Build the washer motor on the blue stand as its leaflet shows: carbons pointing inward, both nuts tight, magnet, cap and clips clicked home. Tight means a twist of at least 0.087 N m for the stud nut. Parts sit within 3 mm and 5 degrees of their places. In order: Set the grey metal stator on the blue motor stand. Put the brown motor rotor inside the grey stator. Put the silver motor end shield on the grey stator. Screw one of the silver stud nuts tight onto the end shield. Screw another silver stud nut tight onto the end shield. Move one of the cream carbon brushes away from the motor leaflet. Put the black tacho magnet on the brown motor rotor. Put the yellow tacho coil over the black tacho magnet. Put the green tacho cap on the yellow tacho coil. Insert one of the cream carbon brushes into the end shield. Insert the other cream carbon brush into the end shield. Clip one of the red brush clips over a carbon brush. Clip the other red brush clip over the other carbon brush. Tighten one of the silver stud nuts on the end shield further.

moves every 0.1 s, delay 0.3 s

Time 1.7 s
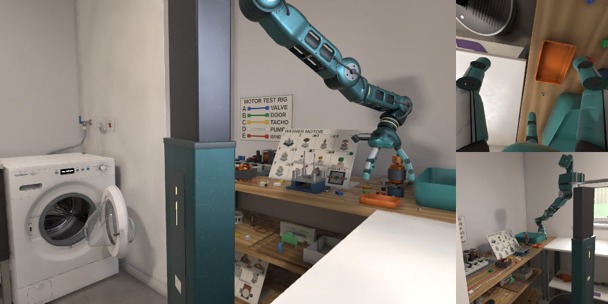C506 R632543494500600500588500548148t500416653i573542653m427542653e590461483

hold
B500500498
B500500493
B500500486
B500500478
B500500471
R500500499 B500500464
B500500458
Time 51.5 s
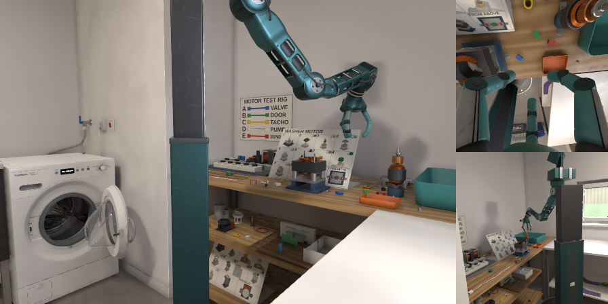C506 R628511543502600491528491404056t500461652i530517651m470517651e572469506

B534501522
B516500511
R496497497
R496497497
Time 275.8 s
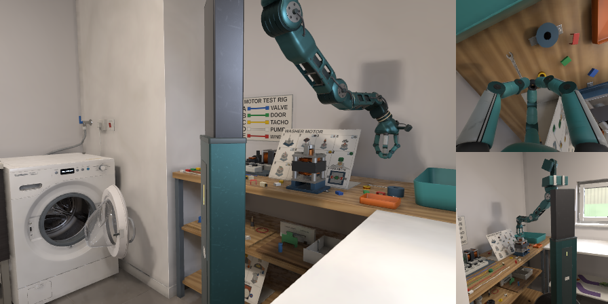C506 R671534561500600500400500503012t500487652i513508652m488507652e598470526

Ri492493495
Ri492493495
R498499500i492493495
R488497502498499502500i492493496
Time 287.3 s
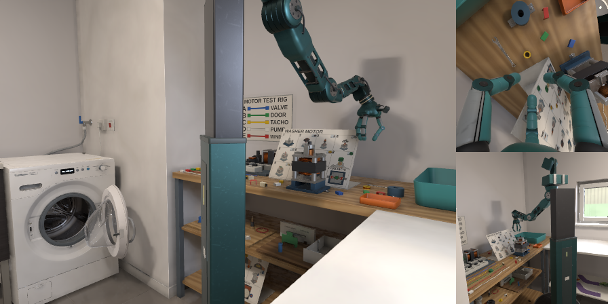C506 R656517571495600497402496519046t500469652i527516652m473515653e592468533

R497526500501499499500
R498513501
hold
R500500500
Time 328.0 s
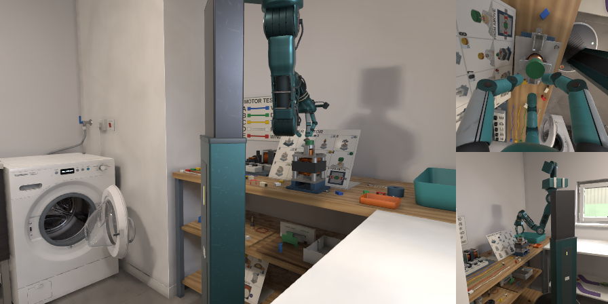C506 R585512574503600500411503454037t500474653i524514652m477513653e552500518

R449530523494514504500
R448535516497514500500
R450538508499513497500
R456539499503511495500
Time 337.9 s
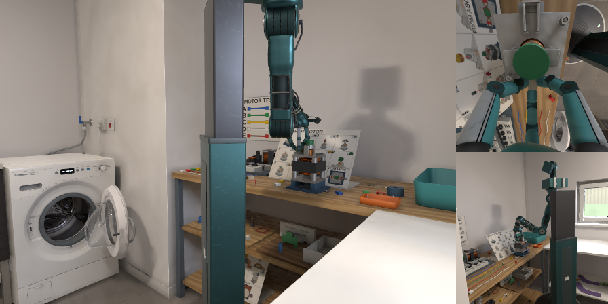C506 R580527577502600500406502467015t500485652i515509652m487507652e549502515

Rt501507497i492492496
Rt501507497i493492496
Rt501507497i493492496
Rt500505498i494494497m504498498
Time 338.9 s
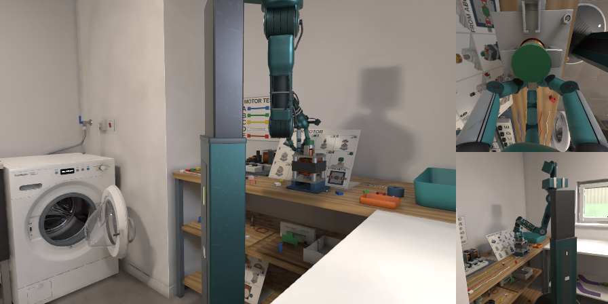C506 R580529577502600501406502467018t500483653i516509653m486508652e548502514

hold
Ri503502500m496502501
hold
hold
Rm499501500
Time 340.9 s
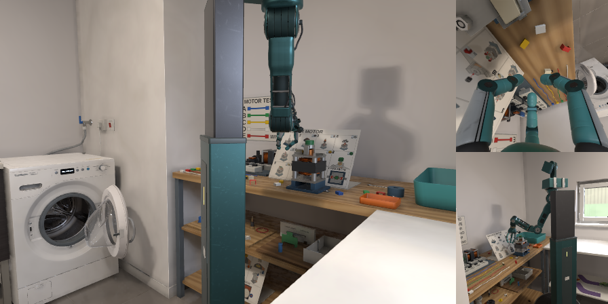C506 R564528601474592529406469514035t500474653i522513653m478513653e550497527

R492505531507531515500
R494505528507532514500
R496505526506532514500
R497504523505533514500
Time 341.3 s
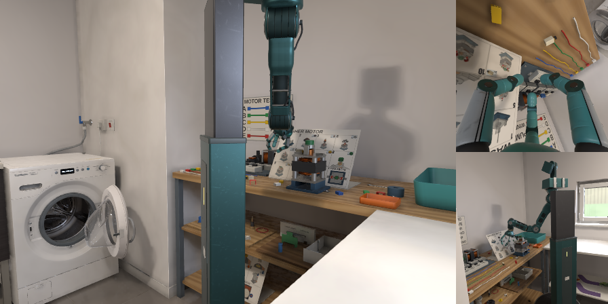C506 R558531615472581551428447545035t500474653i522513653m478513653e550495532

R499504521504533514500
R501506517503533514500
R502507515502533514500
R502508511501533514500
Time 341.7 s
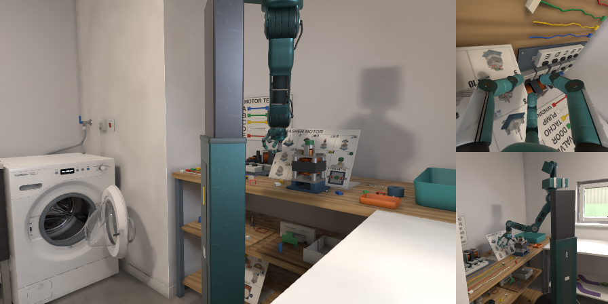C506 R556533626484572567467432566035t500474653i522513653m478513653e550493535

R501508508501533514500
R501509505500533514500
R500510502498533514500
R499510500497533515500
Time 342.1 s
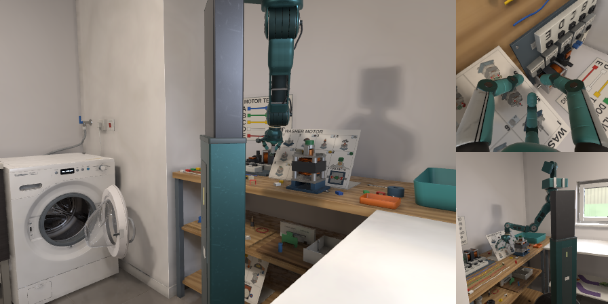C506 R557536632504570572514429569035t500474653i522513653m478513653e549491538

R497511497497532515500
R496511495497532515500
R494511494496532515500
R491510493496532516500
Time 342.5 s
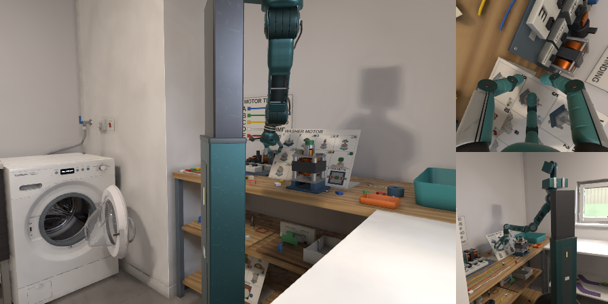C506 R557540633522574563557438553035t500474653i522513653m478513653e548490540

R488510492495531517500
R486510491495531517500
R484509492495530517500
R481508492495529518500
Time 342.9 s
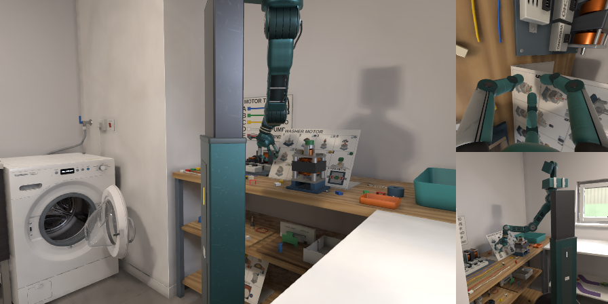C506 R554545630530583546587456522035t500474653i522513653m478513653e547489541

R479506493495529519500
R476505494494528519500
R474505495494528519500
R474505496494526519500
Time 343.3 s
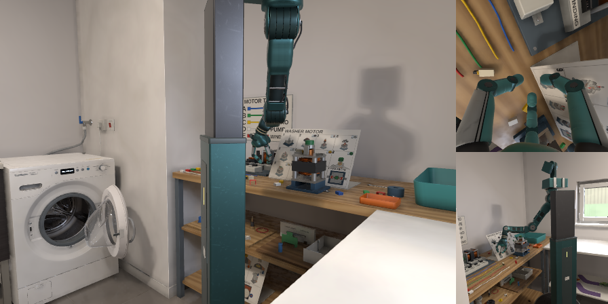C506 R547549626524593527597480485035t500474653i522513653m478513653e546489542

R474506496494524519500
R478510497494519516500
R483514498495514512500
R491518499498507507500
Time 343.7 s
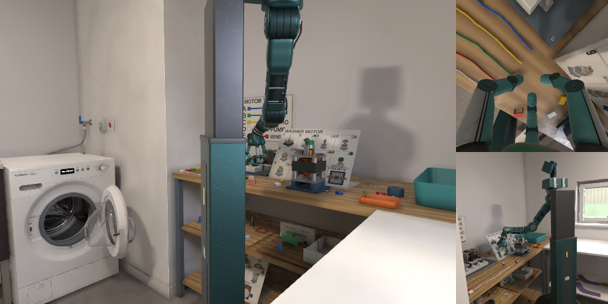C506 R536551624505599512586502449035t500474653i522513653m478513653e545489542

R497519499500503503500
R500513500
hold
hold
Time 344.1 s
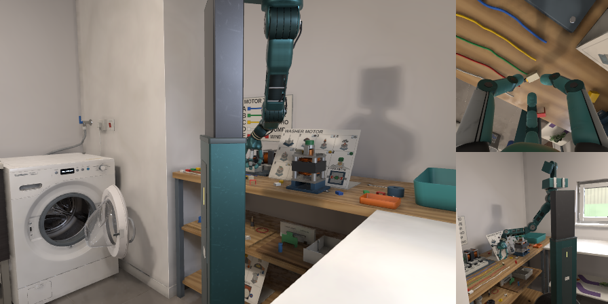C506 R530557622492599507575510435035t500474653i522513653m478513653e545488542

hold
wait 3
R501503497500499500500
R501507495
R501512496500499500500
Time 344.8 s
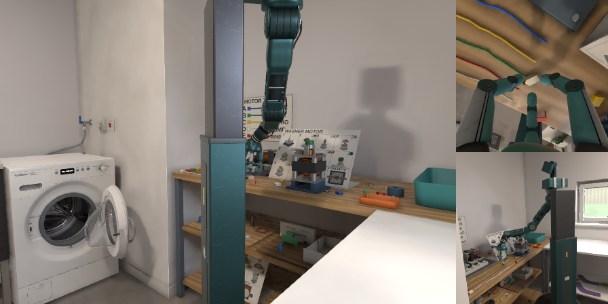C506 R530559623492599507575511434035t500474653i522513653m478513653e545488543

R501514499
R501514501
R500513501
R500510500
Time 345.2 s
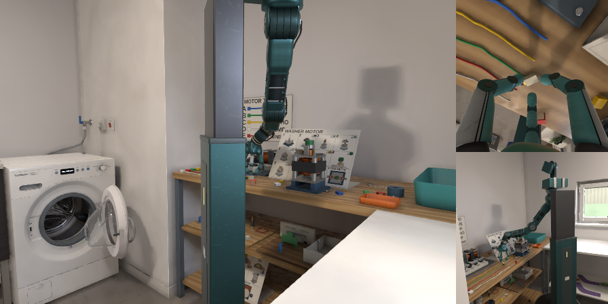C506 R530563621492599507576511435035t500474653i522513653m478513653e545488542

R500505500
R500502499
hold
hold
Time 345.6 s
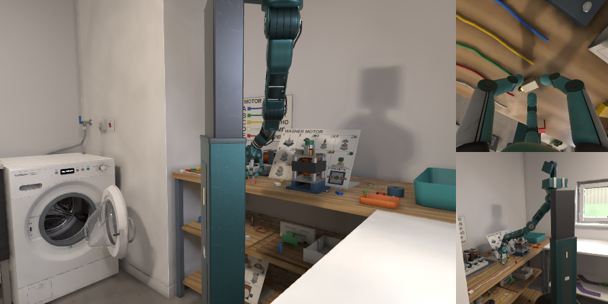C506 R530568622492599507576511435035t500474653i522513653m478513653e545486545

hold
Rt500504500i497498500m503498500
Rt500506500i495497500m505497500
Rt500506500
Rt500506500i495497500m505497500
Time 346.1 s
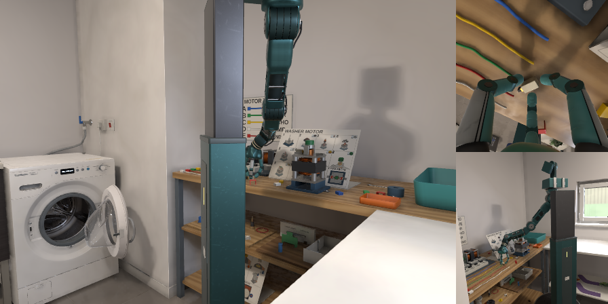C506 R530568621492599507576511435035t500474653i522513653m478513653e545486546

Rt500506500i495497500m505497500
Rt500506500i495497500m505497500
Rt500501499i497498499m501499499
Rt500504498i495497497m505497497
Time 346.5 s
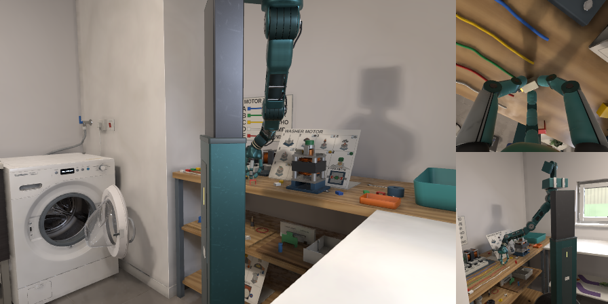C506 R530568621492599507576511435021t500482653i517510653m483510653e545486545

Rt500507496i491495495m510494495
Rm510494495
Rt500507497
Rm508495496
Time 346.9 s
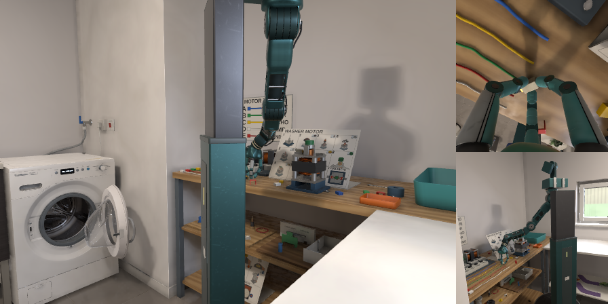C506 R530568621492599507576511435017t500483653i514508652m485509653e545486545

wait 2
R500496500
R500492500
R501484501
R502476501
R507471500501500500500
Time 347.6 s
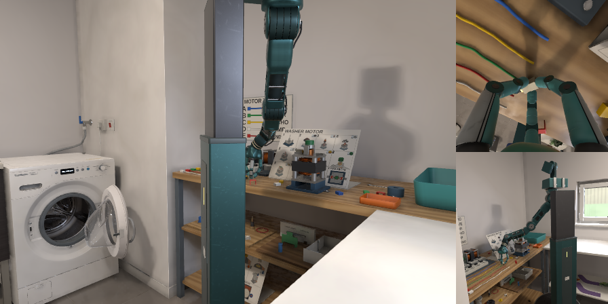C506 R530567621492599507576511436016t500484652i513508652m485508653e545486545

R513470498502501501500
R521465495504502501500
R527460491504502500500i494496497m508494496
R532456485504503498500
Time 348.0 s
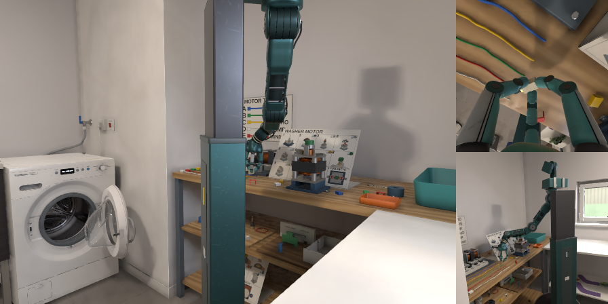C506 R531559622492599508576511436016t500484652i513508652m485508653e545489541

R535454479504504498500m508494496
R536455472504505497500m508494496
R538458467503507497500m508494495
R539462463501510497500m508494495
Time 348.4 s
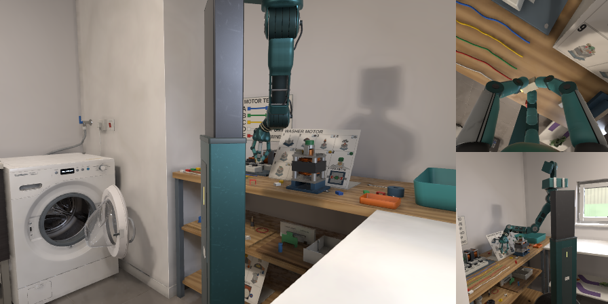C506 R542542618492599514574515434016t500484652i514508652m485508653e549494534

R539465460500512497500m508494495
R538468458499514497500m508494496
R537470455498515497500m508494496
R535474453498517498500m508494496
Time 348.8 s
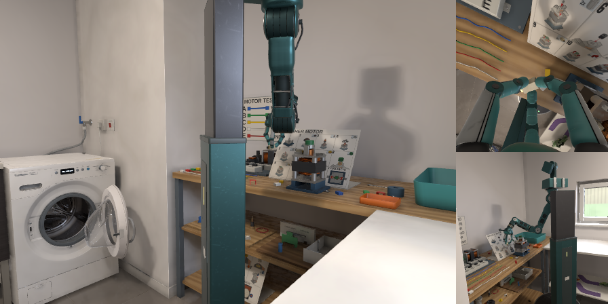C506 R557525606498598520567516428016t500484652i514508652m486508652e553498524

R533477453498519499500m508493496
R530481455498520500500m508493496
R528485460497520501500m508493496
R525490466497520502500m508493496
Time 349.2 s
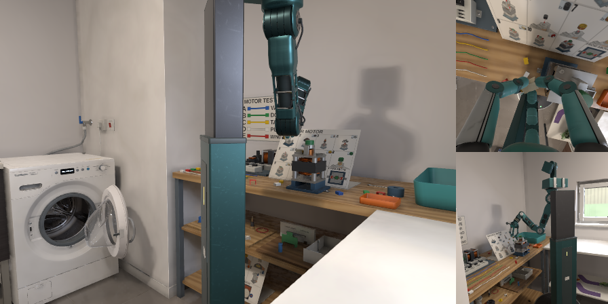C506 R573512588505598519551514415016t500484652i514508652m485508652e556501516

R524493472498519503500m508493496
R524496479498518504500m508493495
R524498484498518505500m508493495
R523501488499517505500m508493495
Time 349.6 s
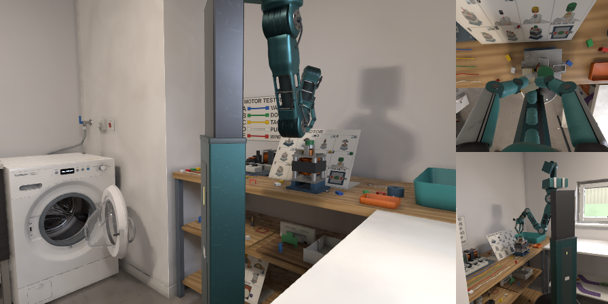C506 R584506570509598515525512404016t500484652i514508652m485508653e558502511

R521504490499515504500m508493496
R518507492499512504500m508493496
R514510494500509503500m508493495
R509514496500506502500m508493495
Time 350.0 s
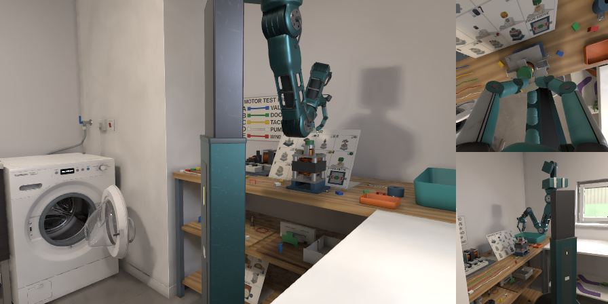C506 R594505563505599511499511401015t500484652i514508652m486508652e562501510

R505518497500504501500i494497497m508493495
R502520498m508493495
R500519499m508493495
R500512500m508493495
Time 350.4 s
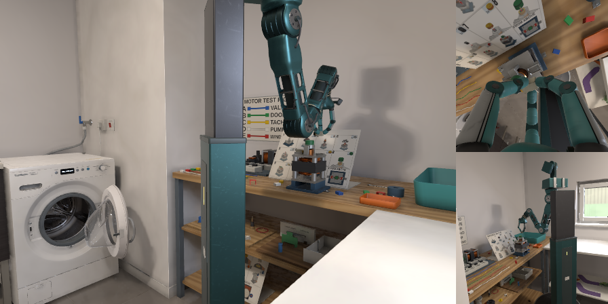C506 R600509560502599510484510402015t500484652i514508652m486508652e562502508

Rm507493495
R500500500m507493495
Rt500507497m508493496
Rm508492496
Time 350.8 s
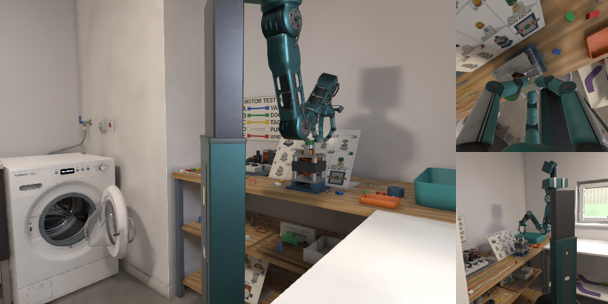C506 R600516560501599510483510402016t500484652i514508652m486508652e558503504

Ri495497498m508492496
Rm508492495
Rm508492495
Rm508492495
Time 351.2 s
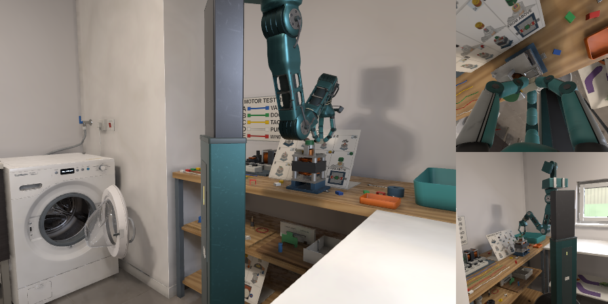C506 R601516560502599510483510402016t500484652i514508652m485508652e558503504

Rm507492495
Rm507492495
R500500500499500500500m507493496
R502501500496500502500m507492496
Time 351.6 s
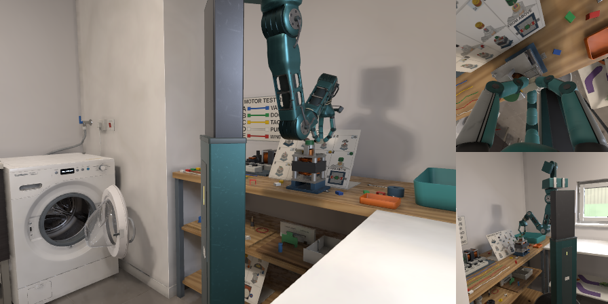C506 R600516560502599510483510402016t500484652i514508652m486508652e558503504

R503501500493499504500m507492496
R502500500495499504500m508492495
R501500500m508492495
Rm508492495
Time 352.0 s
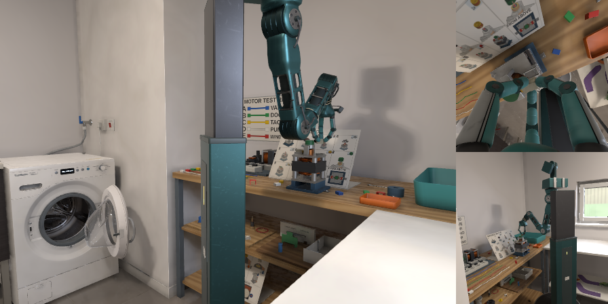C506 R601516560501600508483508402016t500484652i514508652m485508652e559503505

Rm508492495
Rm507492495
Rm507492495
Rm507492496
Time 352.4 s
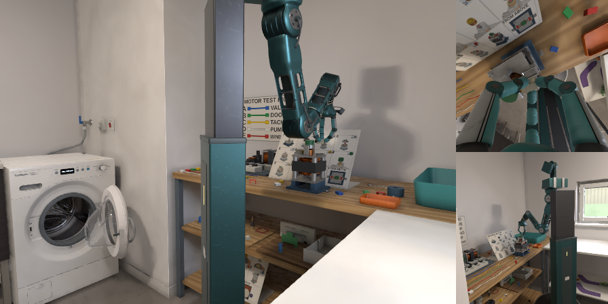C506 R601516560497600503483503401016t500484652i514508652m486508652e562502507

Rm507492496
Rm507492496
Rt499508496m508492495
Rm508492495
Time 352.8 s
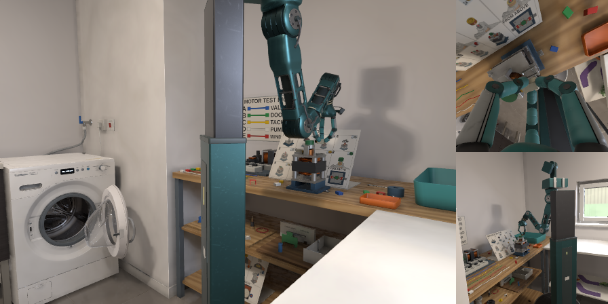C506 R601516559497600504483503401016t500484652i514508652m486508652e562502507

R500501500t499507497m507492496
R500507500501500499500m507492496
R500513500502500498500m507492496
R499517500m508492496
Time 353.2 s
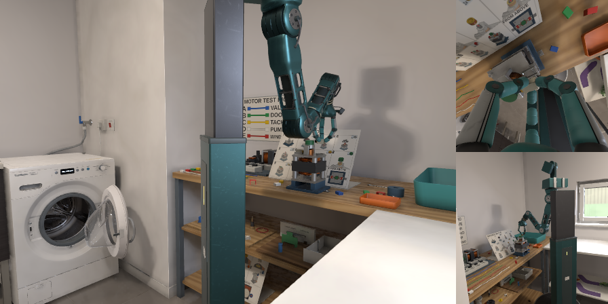C506 R601516559497600504483503401016t500485652i514508652m485508652e562502507

R499518501m508492496
R499516501m507492496
R499512501m507492496
R499508501i496497497m507492495
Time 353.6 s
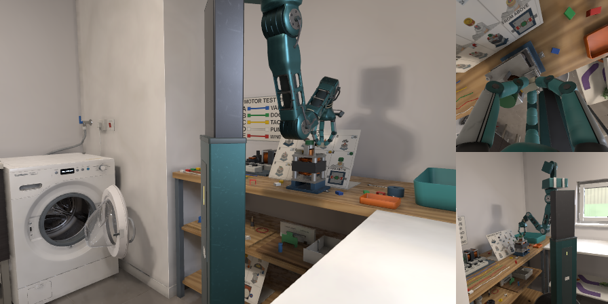C506 R601521560499600505483505402016t500484652i514508652m485508652e558503504

R499506501m507492495
R500505500t499507497m507492495
R500505499t499507497i496497498m507492496
R500505499t499507497m507492496
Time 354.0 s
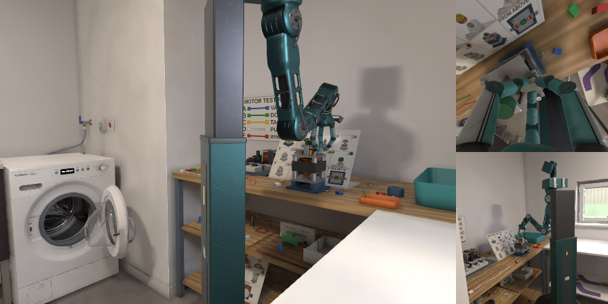C506 R601526560499600505483505402016t500484652i514508652m485508653e556504502

R500505500t500505498i498498499m505494497
Rm505494497
Rm505494497
Rm505494497
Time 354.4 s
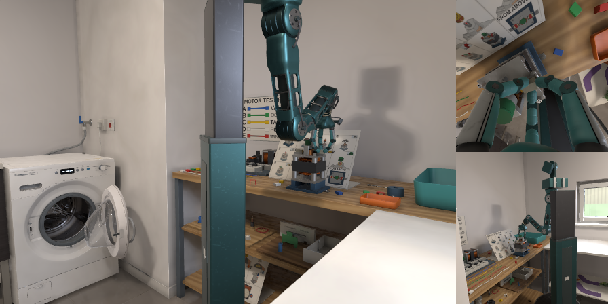C506 R601528560499600506484505402016t500484652i514508652m485508652e555504501

R500501500t500506497i497498499m505494497
Rt500507497i496497499m506494497
Ri495497498m507493496
Ri494496497m507493496
Ri495496497m507493496
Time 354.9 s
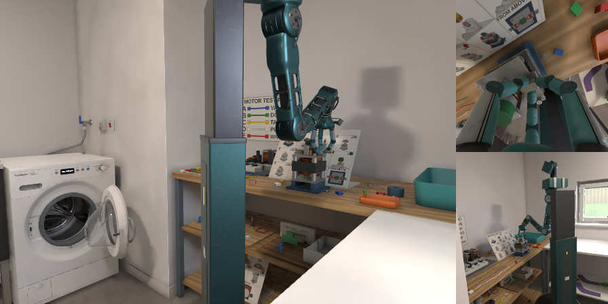C506 R601529560499600506483505402016t500484652i514508652m485508652e555504501

Rm507493496
Rt500504498i497498499m504496498
Rt500501500i499500500m501500500
Rt500499500i501501500m499500500
Rt500498500i502501500m498501500
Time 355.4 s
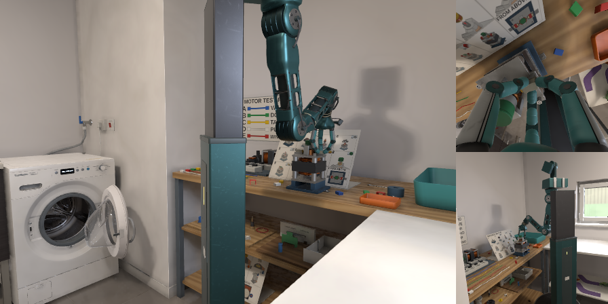C506 R600529560499600506483505402016t500484652i514508652m486508652e555504501

Rt500498500i502501500m498501500
R500501500t500497500i503502500m497502500
Rt500494500i505503500m494504501
Rm493504501
Rm493504501
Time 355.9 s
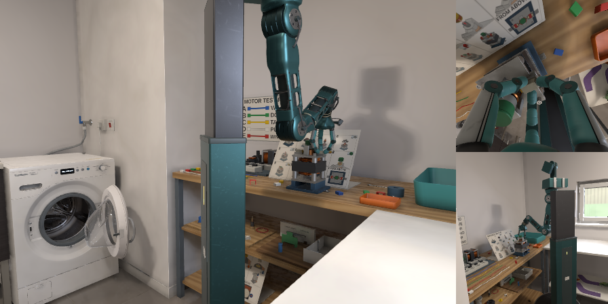C506 R601529560499600505483505402019t500482653i515509652m484509652e555504501

Rm499501500
hold
Rm502499500
hold
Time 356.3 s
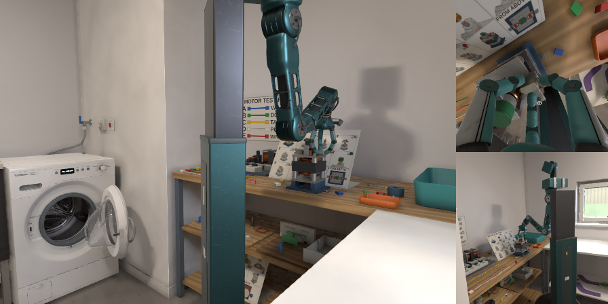C506 R601529560499600505483505402031t500476653i520512652m478513653e555504501

hold
R500494500t500495500i505503500m496502500
R500488500t500492500i508504500m493504500
R501482500
R502481499
R505485498499501501500
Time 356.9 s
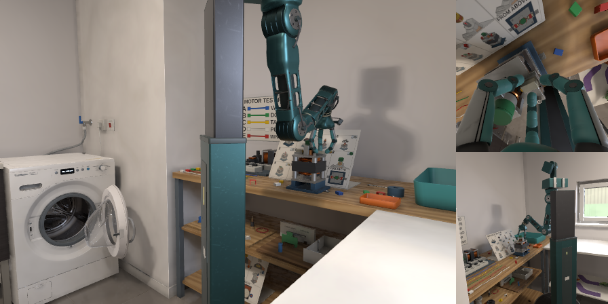C506 R601528560499600506484505402035t500474653i522513652m478513653e555504501

R507492497499502501500
R511497496498503501500
R514501495498504502500
R518503493498506502500
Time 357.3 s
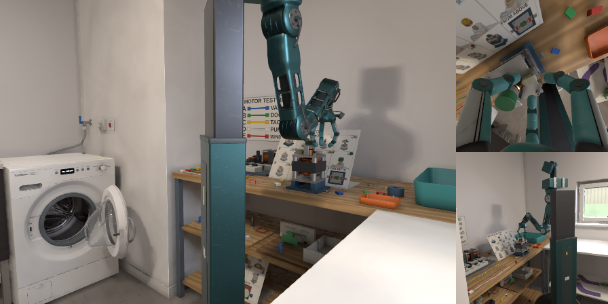C506 R602521559498600505482505402047t500468653i528516652m472516653e558503504

R521505491498507502500
R524508490499508501500
R526510491501509501500
R529512491502510500500
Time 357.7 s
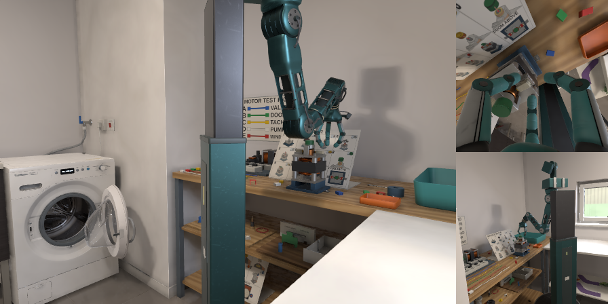C506 R608522557496600503476502403048t500468653i528516652m472516653e562502506

R531513490503511499500
R533516488504513498500
R534518487504514497500
R533519486505515496500
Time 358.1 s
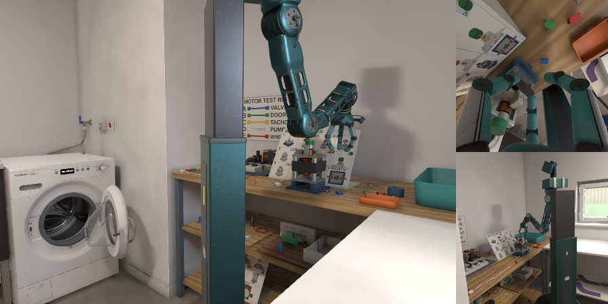C506 R619526553495600504463502407048t500468653i528516652m472516653e566501505

R532519485505515494500
R530519483505514494500
R528519482505514493500
R526518481505514492500
